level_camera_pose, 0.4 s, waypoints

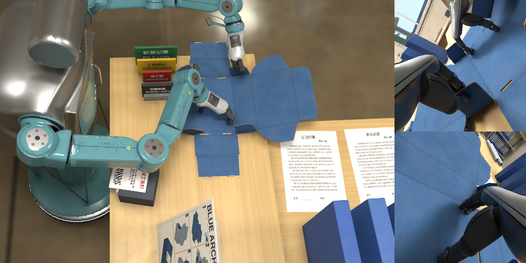R 155 1437 712, 2 100 -1, 94 -2 -34, 90, tips 14 -6 124, 21 99 125, 4 99 125. L 235 1384 875, 28 95 -16, -6 18 98, 0, tips 13 -38 124, 20 -51 125, 4 -52 125. Base. Camera 1453, 6 91 41, 100 -6 0
R539859428502600499594498466090t500500500i500500500m500500500 L559846469528595484494518598000t500500500i500500500m500500500 B500500500

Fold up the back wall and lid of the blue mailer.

R539863428500600500594500466087t504506502m503505501 L548848469514598483492518598000t505487496i499507497m500505498
